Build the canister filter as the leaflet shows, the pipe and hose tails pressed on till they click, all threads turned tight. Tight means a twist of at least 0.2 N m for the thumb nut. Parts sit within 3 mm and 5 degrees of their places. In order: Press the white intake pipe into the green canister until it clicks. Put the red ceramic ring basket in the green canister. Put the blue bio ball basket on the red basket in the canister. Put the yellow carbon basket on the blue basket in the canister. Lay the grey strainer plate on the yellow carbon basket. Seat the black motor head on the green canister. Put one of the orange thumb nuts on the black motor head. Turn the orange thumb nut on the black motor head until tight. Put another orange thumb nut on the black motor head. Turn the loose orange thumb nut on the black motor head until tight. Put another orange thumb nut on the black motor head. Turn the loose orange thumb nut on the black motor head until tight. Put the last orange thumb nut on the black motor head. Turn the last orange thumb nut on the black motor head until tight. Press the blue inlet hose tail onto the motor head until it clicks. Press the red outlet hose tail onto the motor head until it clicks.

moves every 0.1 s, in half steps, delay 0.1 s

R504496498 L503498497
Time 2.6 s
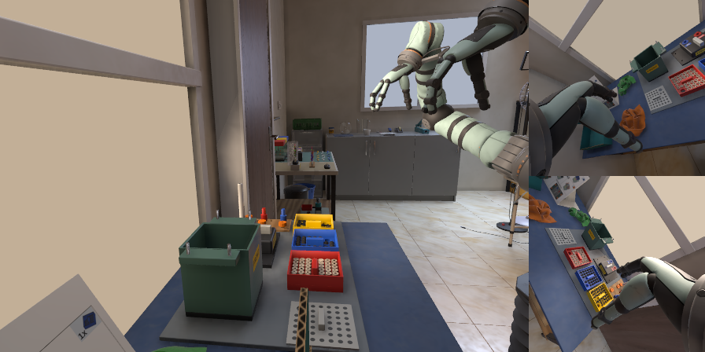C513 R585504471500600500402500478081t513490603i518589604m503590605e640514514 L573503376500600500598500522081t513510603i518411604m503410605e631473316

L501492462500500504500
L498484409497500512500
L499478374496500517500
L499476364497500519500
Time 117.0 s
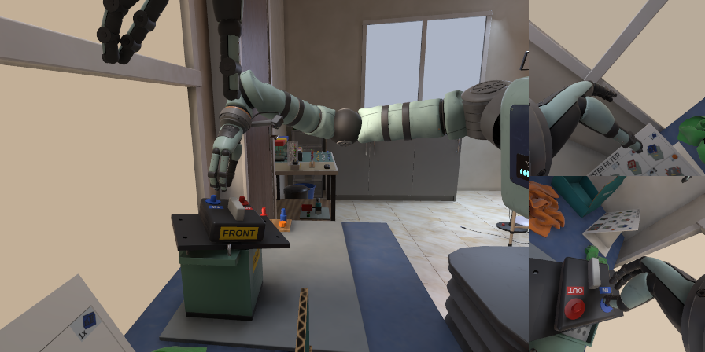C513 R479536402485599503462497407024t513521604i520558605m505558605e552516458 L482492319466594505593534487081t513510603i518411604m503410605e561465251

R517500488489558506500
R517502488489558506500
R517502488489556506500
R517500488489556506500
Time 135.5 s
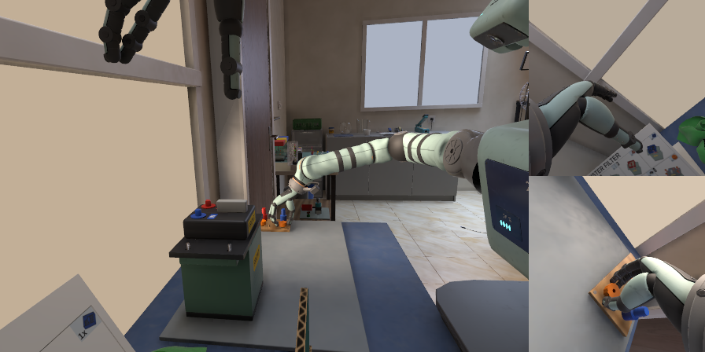C513 R510594499500600500400500498024t513520604i520557605m505556606e605535496 L482492319466594505593534486081t513510603i518411604m503410605e557482253

Rt500499500m500499500
Rt500499500i500496500
R501496497500498500500t500504499i500499500m500497499
Rt501513497i500496499m500493497
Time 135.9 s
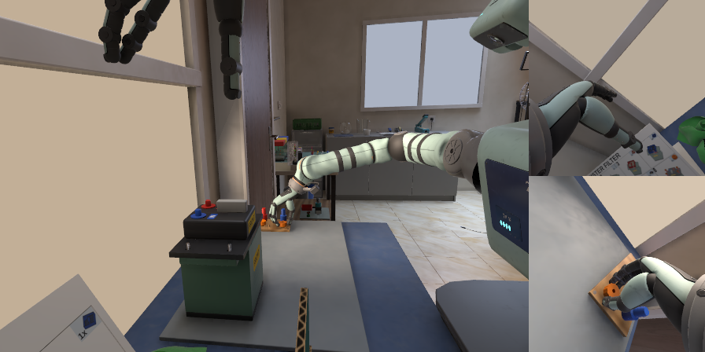C513 R510594499500600500400500498022t512520605i520554605m505555606e605535496 L482492319466594505593534486081t513510603i518411604m503410605e557482253

R504496499t502517496i499495498m500491497
Rt501515496i499494498
R501480496i499493498
R499452492
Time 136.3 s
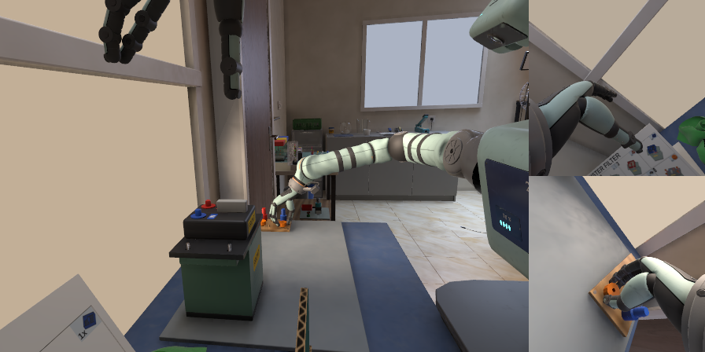C513 R510593499500600500400500497019t513523604i520554605m505554606e605534496 L482492319466594505593534486081t513510603i518411604m503410605e557482253

R495432466500496500500
R483428426500488500500
R474432399500482500500t501515496m499491496
R471434391500482500500t502517495i499492498m499490496
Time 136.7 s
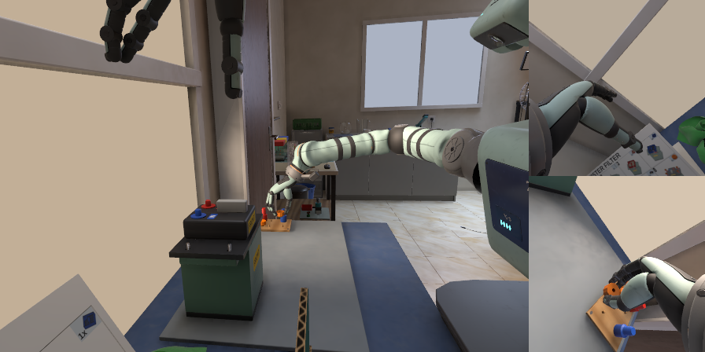C513 R506579485500600500401500489018t513523604i520554605m505554606e602529496 L482492319466594505593534487081t513510603i518411604m503410605e557482253

R471434390498482501500t502519494i498491497m499489495
R471434391498480501500t502520494
R471434391500480500500
R470436390500482500500i499491497
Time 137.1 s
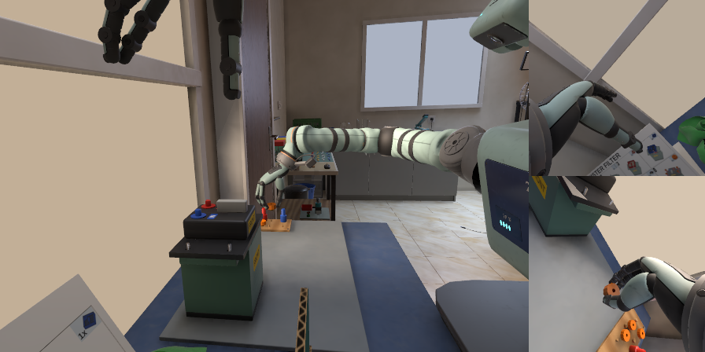C513 R500567464500600500403500477018t513523604i519553605m504553605e594530495 L482492319466594505593534487081t513510603i518411604m503410605e557482253

R470438390498482501500
R470440388498482501500
R470452383498480501500
R468470382498480501500t501517495i499492498m501492497
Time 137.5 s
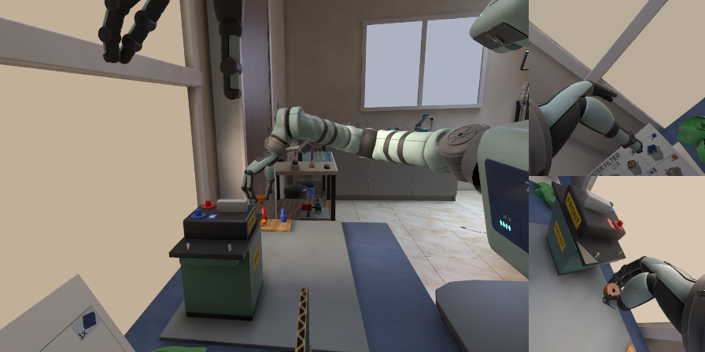C513 R493554440500600500407500464018t513523604i520553605m504553605e576531489 L482492319466594505593534487081t513510603i518411604m503410605e557482253

R476486407501484502500t500514496i499494498m501493497
R491494455501492502500i499493498
R501496491i499494498
hold
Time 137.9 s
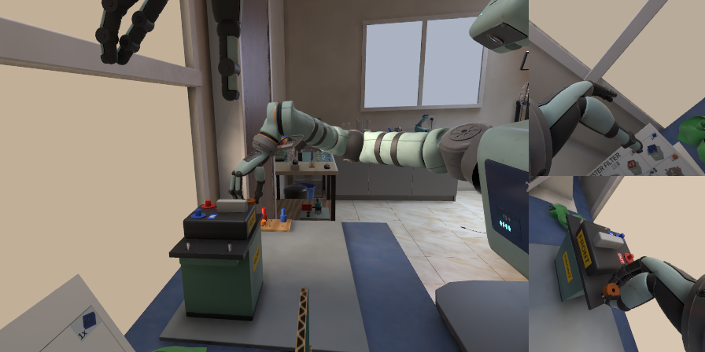C513 R489552424500600501411501455018t512523604i520554605m506554605e563531480 L482492318467594505593534487081t513510603i518411604m503410605e557482253

R503496503498500501500
R501500502
R499506504
R501508504
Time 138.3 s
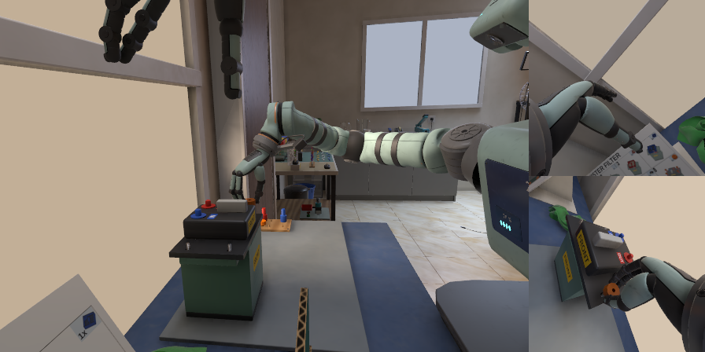C513 R489552424500600500411500455018t512523604i520554605m506554605e563531480 L482492319466594505593534487081t513510603i518411604m503410605e557482253

R503510503
R503510501
R502510499
R502512499500520500500t502516495i499493498m499491497
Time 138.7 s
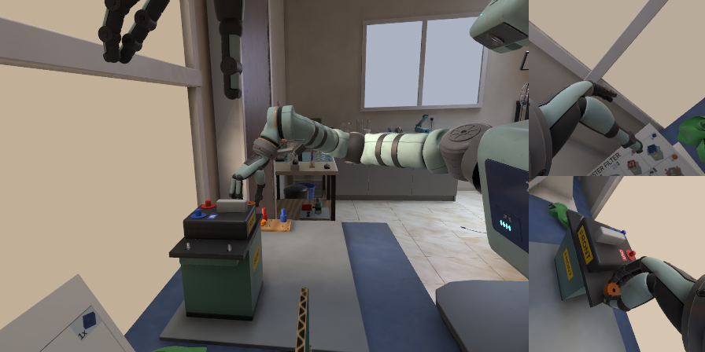C513 R489554425500600500411500455018t512523604i520553605m506554605e564532481 L482492319466594505593534487081t513510603i518411604m503410605e557482253

R502512499499556498500t502518495i499492498
R503510501499580498500t504520493i499492497m499490496
R503508501500588500500e474478479
R502508499500590500500
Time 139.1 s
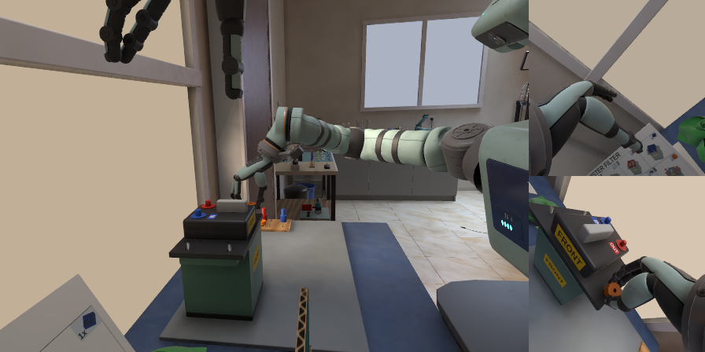C513 R489555425500600499400500497018t511523604i520553605m505553605e562529480 L483492319466594505593534487081t513510603i518411604m503410605e557482253

R502506499499588498500
R503506501501588497500
R503506501502590499500
R502506499502590499500
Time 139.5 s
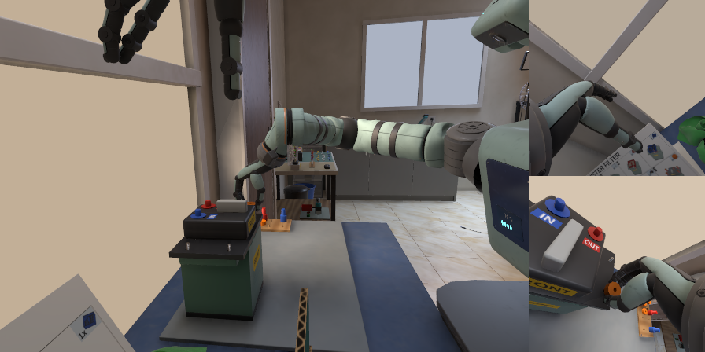C513 R489555424500600499420501559017t512523604i521553604m505552604e554521472 L482492319466594505593534487081t513510603i518411604m503410605e556482253

R502506499501588497500
R502508499501584497500e472404419
R504510499501576497500e488374398
R503506503500568500500e499380386
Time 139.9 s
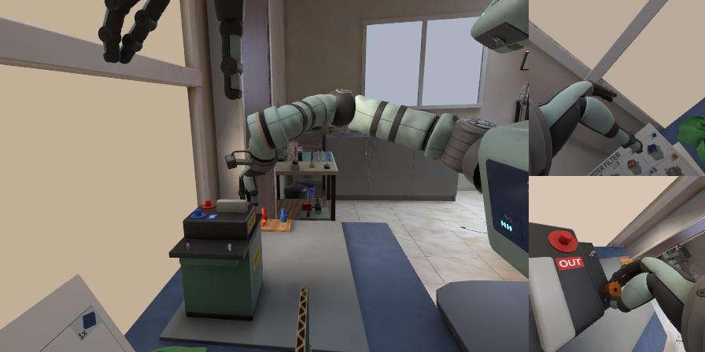C513 R489556424501600499471501596016t512524604i520552604m505552604e547503457 L482492319466594505593534487081t513510603i518411604m503410605e556482253

R500490506501544504500t502514495i498492498m500494498e502428419
R501488504501518502500t500506498i499495499m500497499e501476466
Rt499502500i499498500m500498500
R503496503t499499502i500500501m500499501
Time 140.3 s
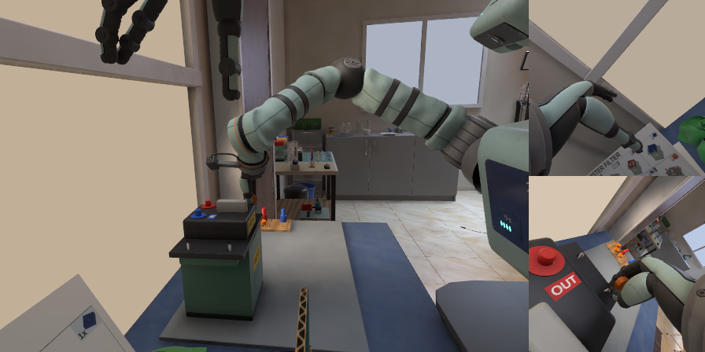C513 R489556424500600499497501600000t514538600i519547603m505544602e547486441 L482492318466594505593534487081t513510603i518411604m503410605e557482253

Rt500501501i500499500m500499501
Rt500502500i500498500m500498500
Rt500504499i500496499m500497499
R503498501m500496499
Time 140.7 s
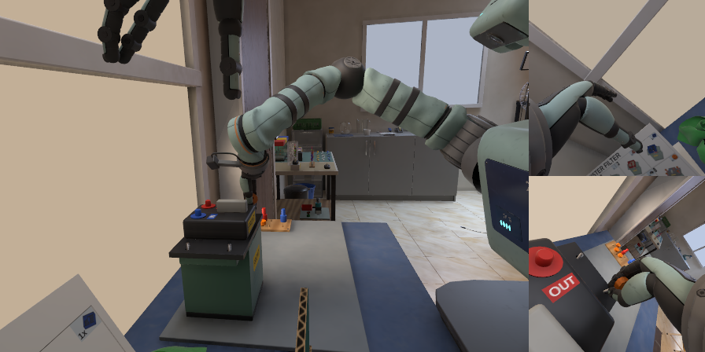C513 R489556424500600500497500600000t514537601i519547604m505544603e547486441 L482492319466594505593534487081t513510603i518411604m503410605e557482253

hold
Rt500504499
hold
Rt501505499
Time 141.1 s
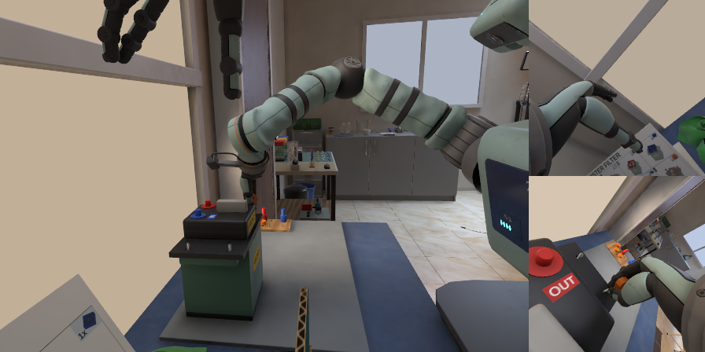C513 R489556424500600499497501600000t514537601i520546603m505543603e547486441 L482492319466594505593534487081t513510603i518411604m503410605e557482253

Rt501505498
R501498502t500502499i500499500m500498499
R499498504500496500500t500499500i500500499m500500499
R499496504500494500500i500501500m500501500
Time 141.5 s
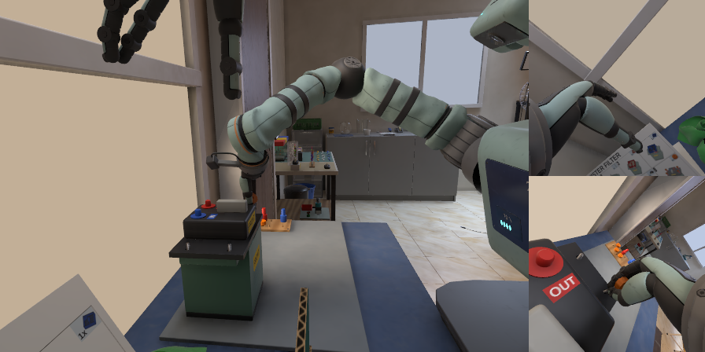C513 R489556424500600500497500600000t514537602i520546604m505543603e547486441 L482492319466594505593534487081t513510603i518411604m503410605e557482253

R501496502501492502500t500498500i500502500m500502500
R502490499501482502500t500497500i500503500m500503500
R504482499500468500500t500496500i500504500m500504500
R506478500500456500500t500488502i500511501m500513501
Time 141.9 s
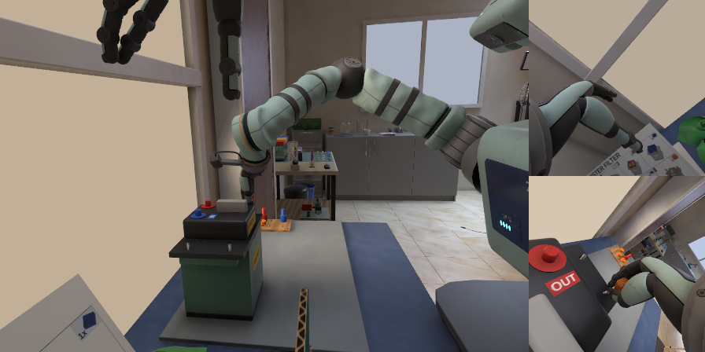C513 R488555424500600500485500599000t513535602i520548603m505546603e548486443 L482492319467594505593534487081t513510603i518411604m503410605e557482253

R504480501500448500500t499487503i500510502m500513502
R503484501498460501500t499488503i500508502
R503492503498482501500t499492501i500504501m500505501
R503496501500496500500
